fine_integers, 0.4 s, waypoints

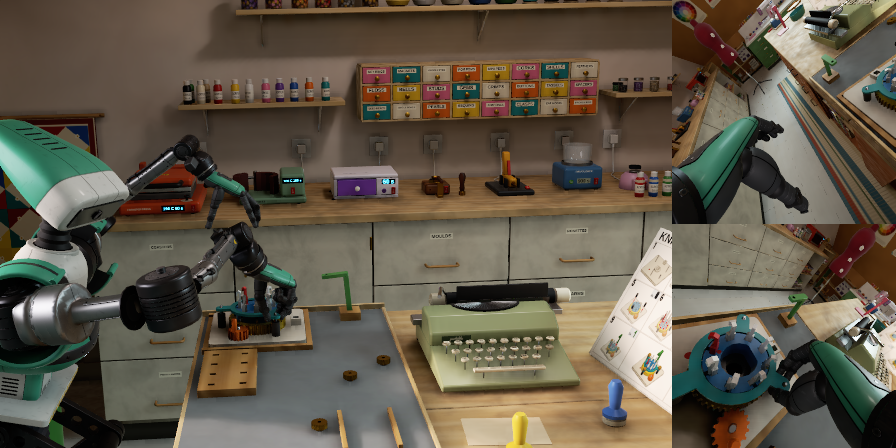R 516 76 78, -3 7 -100, 86 51 1, 15, tips 15 32 124, 23 62 125, 7 62 125, -10 43 56, -22 42 51. L 418 431 200, 0 -1 -100, -100 0 0, 96, tips 15 12 123, 21 -106 124, 4 -106 125, -13 -107 122, -28 -104 102. Base. Camera 527 -1713 701, 7 97 -23, 100 -8 -2
51647,7643,7822,-15148,-26748,-723,1496,1492,3181,12404,2311,6188,12493,656,6166,12469,-1016,4280,5569,-2192,4162,5078,41818,43085,20020,22161,-22156,88,9600,1511,1199,12309,2107,-10568,12423,399,-10622,12529,-1252,-10687,12155,-2814,-10441,10220,0,0,0

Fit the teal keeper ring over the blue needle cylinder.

51664,7562,7184,-15265,-26682,-724,3,1794,6195,11103,2098,4615,11911,543,4597,11697,-1062,4232,5603,-2143,4126,5127,41808,43072,20021,22162,-22157,85,9600,1511,1199,12309,2107,-10568,12423,399,-10622,12529,-1252,-10687,12155,-2814,-10441,10220,-1,8,1
